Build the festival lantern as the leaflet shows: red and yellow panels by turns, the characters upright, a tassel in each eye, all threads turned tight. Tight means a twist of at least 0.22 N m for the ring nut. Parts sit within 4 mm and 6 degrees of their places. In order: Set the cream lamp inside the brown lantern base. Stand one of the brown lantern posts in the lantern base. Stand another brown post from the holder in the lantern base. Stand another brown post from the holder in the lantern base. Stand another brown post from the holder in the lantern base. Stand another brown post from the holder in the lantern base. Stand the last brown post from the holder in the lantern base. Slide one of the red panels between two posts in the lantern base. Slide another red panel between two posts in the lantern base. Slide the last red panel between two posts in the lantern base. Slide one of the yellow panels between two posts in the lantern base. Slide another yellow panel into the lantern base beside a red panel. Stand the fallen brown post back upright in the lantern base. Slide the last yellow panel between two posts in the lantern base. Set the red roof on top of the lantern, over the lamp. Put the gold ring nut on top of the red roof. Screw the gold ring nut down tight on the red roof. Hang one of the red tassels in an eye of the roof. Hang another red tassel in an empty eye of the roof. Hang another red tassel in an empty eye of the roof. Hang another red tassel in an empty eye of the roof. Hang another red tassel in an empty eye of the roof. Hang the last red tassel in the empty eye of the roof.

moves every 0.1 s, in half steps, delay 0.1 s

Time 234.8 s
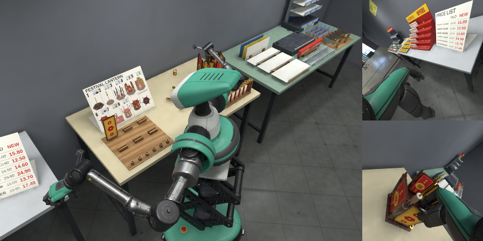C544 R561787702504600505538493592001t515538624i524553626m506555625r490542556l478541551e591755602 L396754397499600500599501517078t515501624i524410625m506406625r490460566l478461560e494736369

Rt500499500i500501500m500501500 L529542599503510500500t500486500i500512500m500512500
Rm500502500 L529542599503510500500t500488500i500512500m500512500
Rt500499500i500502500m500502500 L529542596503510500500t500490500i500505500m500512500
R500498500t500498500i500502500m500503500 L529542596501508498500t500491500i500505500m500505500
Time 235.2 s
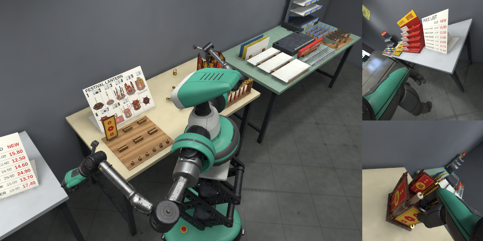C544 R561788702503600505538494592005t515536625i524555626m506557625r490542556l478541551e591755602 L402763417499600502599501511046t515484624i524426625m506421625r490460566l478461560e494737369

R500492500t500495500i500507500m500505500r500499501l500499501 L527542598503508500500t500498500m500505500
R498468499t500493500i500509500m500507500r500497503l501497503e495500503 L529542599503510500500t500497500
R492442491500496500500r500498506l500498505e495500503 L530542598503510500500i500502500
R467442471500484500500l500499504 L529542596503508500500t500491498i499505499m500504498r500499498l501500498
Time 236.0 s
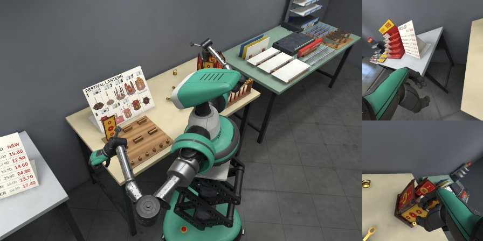C544 R551776693503600505521494598021t514529625i524565626m506565625r490540562l478539556e592756601 L415781459500600504600500498028t515475624i524432625m506431625r490460565l479461559e477744379

R422474431499462502500r500500502l501500501 L530542598503508500500
R422474431497460500500r500500502l501500501 L530542598503510500500
R422474431497460500500l500500501e496504502 L527542595503510500500
R421474433497462500500e488502509 L524536583503508500500
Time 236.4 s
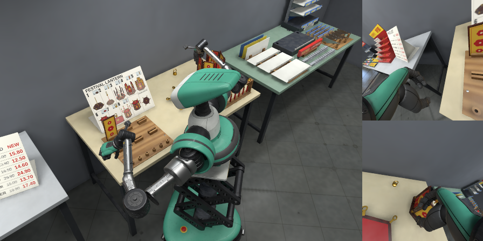C544 R534770679501600505494495600021t514528625i524565626m506565625r490540565l479540559e594756599 L422790480500600505600500491030t515476624i524431625m506431625r490460566l479461559e465751390

R421474433497462500500e486498512 L519528566500506500500
R424476432497460500500e484496513 L512516537
R424474432499462502500
R424474432497462500500
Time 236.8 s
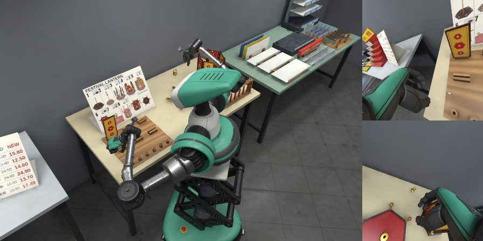C544 R517765666501600504466496594021t514528625i524565626m506565625r490540566l479539559e592756601 L426796494501600505599500487030t515476624i524431625m506431625r490460566l479461559e459756401

R421472433497462500500 L501498498
R422474434497462500500
R424474435497462500500e462486526
R424474435497462500500
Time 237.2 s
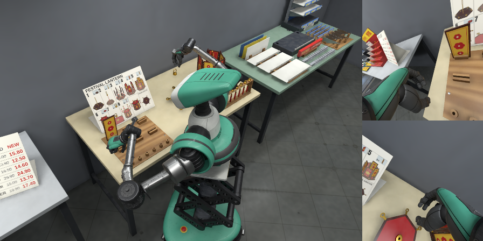C544 R501760651500600503441497581021t514528625i524565626m506565625r490540566l479539559e586752606 L426796494501600506599500487030t515476624i524431625m506431625r490460566l479461559e459756401

R422472434499462502500
R424474432499462502500
R424474432497462500500
R424474435498462499500
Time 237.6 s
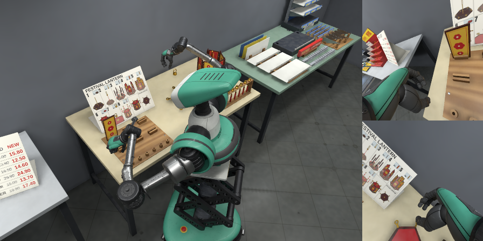C544 R484754638499600502421498562021t514528625i524565626m506565625r490540566l479539559e578747612 L426796494501600506599500487030t515476624i524431625m506431625r490460566l479461559e459756401

R424474435500462500500
R424474435499462502500
R424474435497462500500
R424474435498464499500
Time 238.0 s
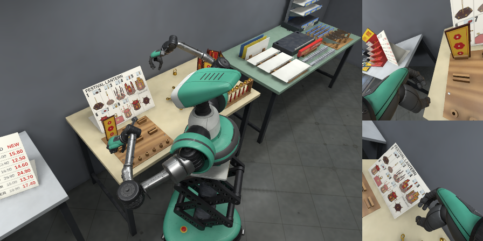C544 R469749625500600501409499540021t514528625i524565626m506565625r490540566l479539559e566739616 L426796494501600506599500487030t515476624i524431625m506431625r490460566l479461559e459756401

R425474436500464500500
R433478442500468500500
R447482454499474502500
R470488474499484502500
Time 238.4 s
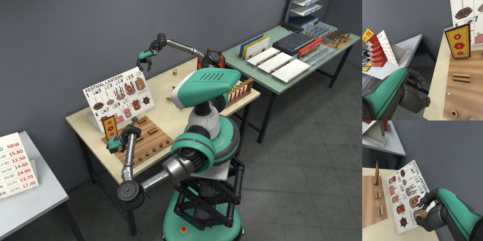C544 R451744610501600500401501512021t514528625i524565626m506565625r490540566l479539559e551731618 L426796494501600506599500487030t515476624i524431625m506431625r490460566l479461559e459756401

hold
hold
hold
hold
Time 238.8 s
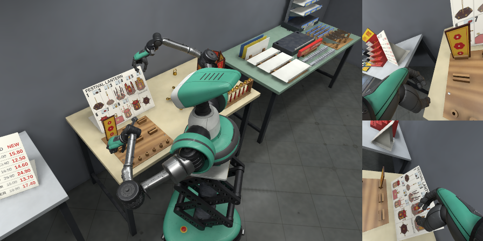C544 R447742607500600500400500505021t514528625i524565626m506565625r490540566l479539559e547729618 L426796494501600506599500487030t515476624i524431625m506431625r490460566l479461559e459756401

hold
L498500499
hold
L500500500
hold
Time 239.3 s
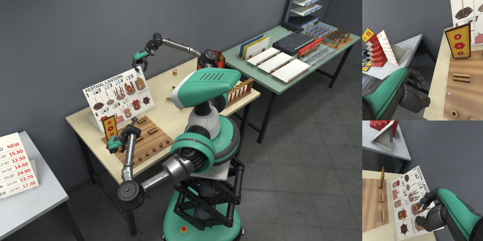C544 R447742607500600500400500505021t514528625i524565626m506565625r490540566l479539559e548729618 L426796493501600506599500487030t515476624i524431625m506431625r490460566l479461559e459756401

hold
B499499499
B497496495
B494490490
B491485484
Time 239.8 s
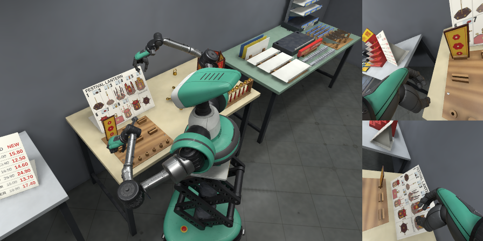C544 R449742608500600500400500506021t514528625i524565626m506565625r490540566l479539559e549729618 L427797495501600506599500486030t515476624i524431625m506431625r490460566l479461559e459756402

L505498504500500500500 B487480479
B484476474
B481471470
B478468466
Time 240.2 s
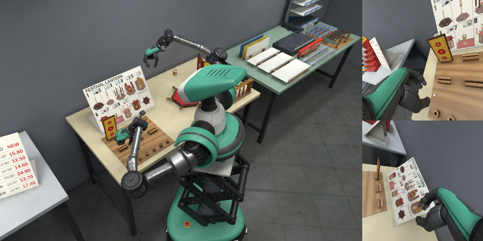C544 R465742622500600500401500512021t514528625i524565626m506565625r490540566l479539559e564729624 L436797510502600506598500479030t515476624i524431625m506431625r490460566l479461559e461756414

L502498501 B475464462
B474461459
B472459456
B471458454
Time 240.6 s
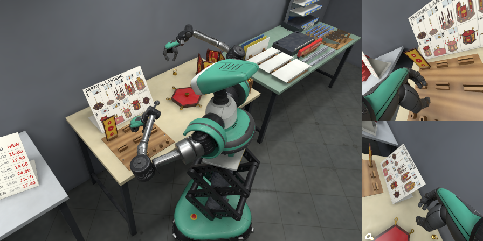C544 R496742643500600500403500524021t514528625i524565626m506565625r490540566l479539559e592729633 L453796535502600506595500468030t515476624i524431625m506431625r490460566l479461559e467756435

B469456452
B469455452
B469455452
B469456452
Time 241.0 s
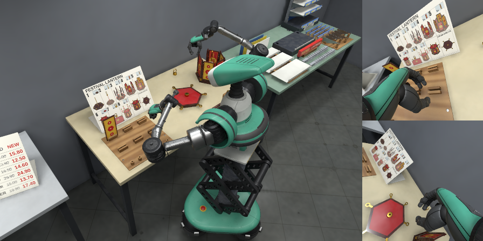C544 R535742663500600500407500537021t514528625i524565626m506565625r490540566l479539559e629729640 L478796562503600505589500455030t515476624i524431625m506431625r490460566l479461559e478756461

B470457453
B471458455
B473460457
B475463460
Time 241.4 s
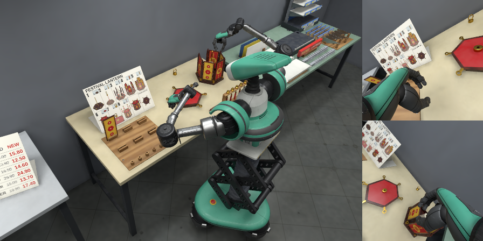C544 R576742677500600500413500549021t514528625i524565626m506565625r490540566l479539559e666729641 L506796585503600505582500443030t515476624i524431625m506431625r490460566l479461559e492756485

B477466464
B480470468
B483474472
B486478477
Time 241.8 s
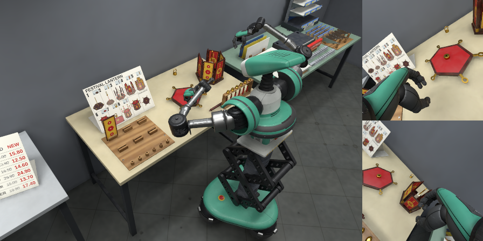C544 R609742684500600500419500558021t514528625i524565626m506565625r490540566l479539559e696729639 L529796599504600504576500435030t515476624i524431625m506431625r490460566l479461559e506756502

B488483482
B492488487
B496493492
hold
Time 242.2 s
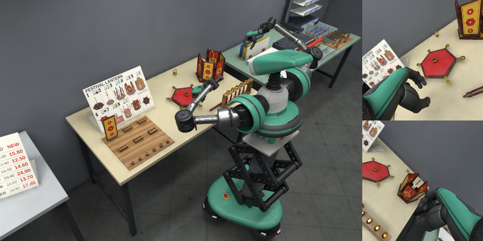C544 R624742686500600500422500562021t514528625i524565626m506565625r490540566l479539559e711729636 L541796605504600504573500432030t515476624i524431625m506431625r490460566l479461559e513756511

hold
R496500499
hold
hold
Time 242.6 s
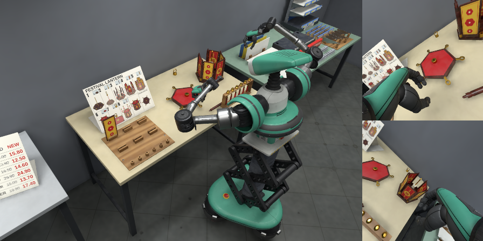C544 R624742686500600500422500562021t514528625i524565626m506565625r490540566l479539559e712729636 L541797606504600504573500431030t515476624i524431625m506431625r490460566l479461559e514756511

hold
hold
hold
L522508515500502500500
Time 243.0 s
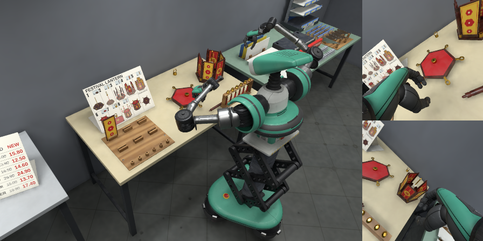C544 R624742686500600500422500562021t514528625i524565626m506565625r490540566l479539559e712729636 L541796606504600504573500431030t515476624i524431625m506431625r490460566l479461559e514756511

L548518530500504500500
L569526544501506498500
L576530552501508498500
L579532555501508498500e528522578
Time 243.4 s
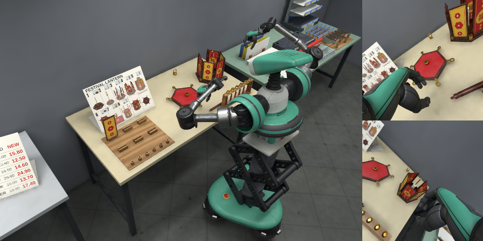C544 R624742686500600500422500562021t514528625i524565626m506565625r490540566l479539559e712729636 L552800612505600504570500429030t515476624i524431625m506431625r490460566l479461559e516759520

L580534553501508498500e532520576
L577536551503508500500e537522570
L569540544503506500500e538524558
L549540531501504498500
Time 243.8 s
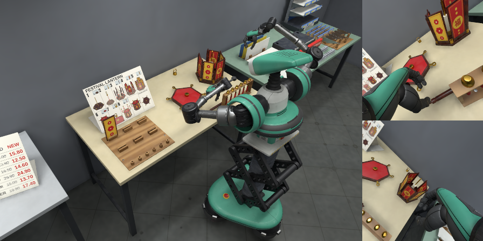C544 R624742686500600500422500562021t514528625i524565626m506565625r490540566l479539559e712729636 L568808623506600505566500425030t515476624i524431625m506431625r490460566l479461559e523764536

L528538517501504498500
L509526507
L502516501
hold
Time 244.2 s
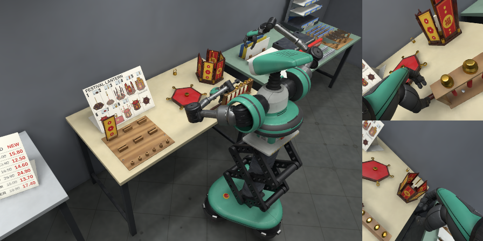C544 R624742686500600500422500562021t514528625i524565626m506565625r490540566l479539559e712729636 L574815627506600505565500424030t515476624i524431625m506431625r490460566l479461559e528768541

hold
hold
hold
L506508502506498492500
L512518507514498486500
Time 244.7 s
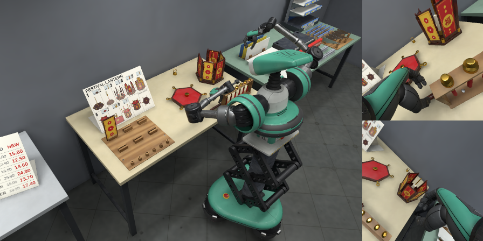C544 R624742686500600500422500562021t514528625i524565626m506565625r490540566l479539559e712729636 L574815627506600505565500424030t515476624i524431625m506431625r490460566l479461559e528768541

L511536506511498489500
L506548502
L503554500e507516495
L502548501
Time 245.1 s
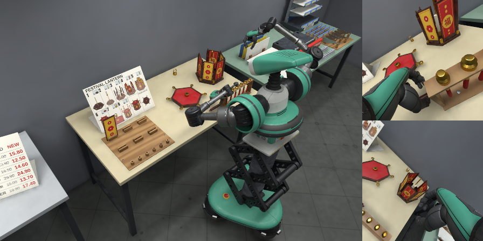C544 R624742686500600500422500562021t514528625i524565626m506565625r490540566l479539559e712729636 L576822628513598512566500425030t515476624i524431625m506431625r490460566l479461559e529773538

L500528500
hold
hold
Lt500497500i500502500m500503500
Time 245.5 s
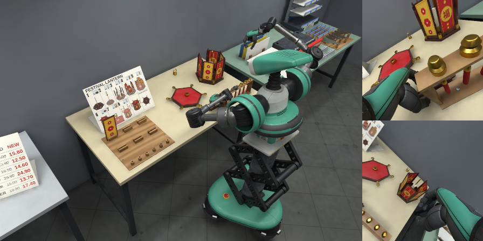C544 R624742686500600500422500562021t514528625i524565626m506565625r490540566l479539559e712729636 L576829628513598512566500425030t515476624i524431625m506431625r490460566l479461559e529775537

L500500500t500495500i500504500m500505500
Lt500495500i500504500m500505500
Lt500495500i500504500m500505500
Lt500496500i500504500m500505500
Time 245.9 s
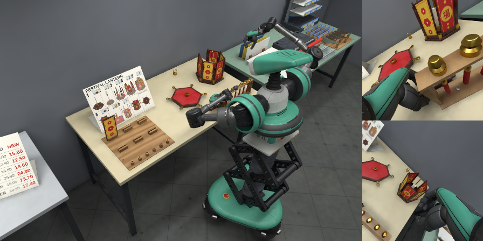C544 R624742686500600500422500562021t514528625i524565626m506565625r490540566l479539559e712729636 L576829628513598512566500425021t515471624i524435625m506436625r490460566l479461559e529775537

Lt500496500i500504500m500505500
Lt500496500i500504500m500505500
Lt500501500i500504500m500500499
Li500505500m500500499
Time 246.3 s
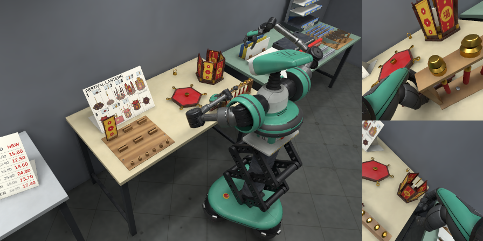C544 R624742686500600500422500562021t514528625i524565626m506565625r490540566l479539559e712729636 L576829628513598512566500425014t515468625i524439625m506440626r490460566l479461559e529775537

Lt500498499i500501500m500502499
Lt500492498i499502499m500505499r500500499
Lt501487497i499504498m500507498r500500497l500500497
Lt501484496i499507498m500508497l501500497
Lr500500497
